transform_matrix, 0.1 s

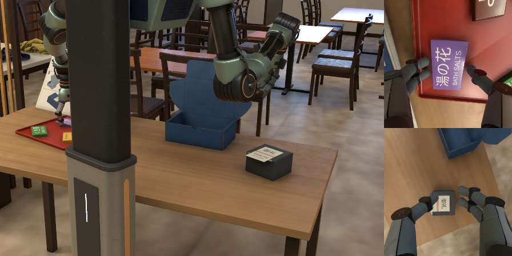R 447 -182 287, 9 35 -93, 100 -4 8, 33, tips 0 -26 146, 12 25 147, -12 25 147. L 276 639 23, 0 0 -100, -99 -13 0, 66, tips 0 42 145, 12 -41 147, -12 -41 146. Base. Camera -994 -1011 715, 74 58 -33, 62 -78 3
right matrix: 0.015 0.996 0.088 0.447 0.937 -0.044 0.347 -0.182 0.350 0.077 -0.934 0.287; gripper: 0.033; thumb: 0.000 -0.026 0.146; index: 0.012 0.025 0.147; middle: -0.012 0.025 0.147
left matrix: 0.134 -0.991 0.002 0.276 -0.991 -0.134 -0.003 0.639 0.003 -0.002 -1.000 0.023; gripper: 0.066; thumb: 0.000 0.042 0.145; index: 0.012 -0.041 0.147; middle: -0.012 -0.041 0.146
base: 0.000 0.000 0.000

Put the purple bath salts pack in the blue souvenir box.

right matrix: 0.015 0.996 0.087 0.447 0.936 -0.044 0.348 -0.182 0.351 0.077 -0.933 0.287; gripper: 0.034
left matrix: 0.134 -0.991 0.002 0.277 -0.991 -0.134 0.000 0.639 0.000 -0.002 -1.000 0.021; gripper: 0.067
